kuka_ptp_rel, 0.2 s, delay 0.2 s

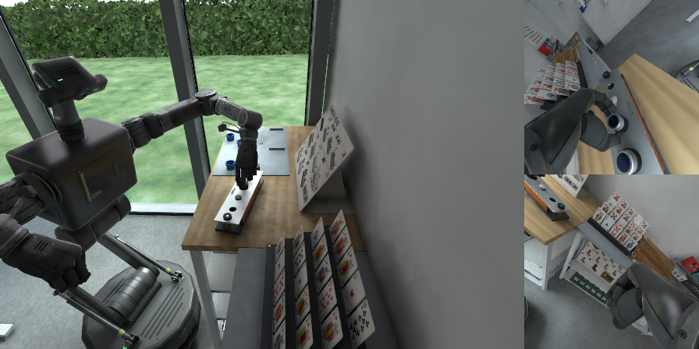R joints 121 93 -79 137 -83 80 -152, 344 -307 167, 0 0 -100, 94 33 0, 0, tips 21 44 80, 17 48 125, 6 43 74, -10 40 66, -22 39 59. L joints 115 62 -102 98 124 -66 -49, 488 242 89, 0 1 -100, -20 98 1, 38, tips 15 -20 124, 24 -74 125, 6 -73 125, -10 -42 64, -21 -40 58. Torso joints 183. Base. Camera 837 -506 654, -29 78 -55, 94 33 -3

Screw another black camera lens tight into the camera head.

L: PTP_REL {A1 3.22, A2 0.64, A3 -2.60, A4 6.67, A5 -16.61, A6 0.93, A7 29.26}
L: GRIP(39.0)
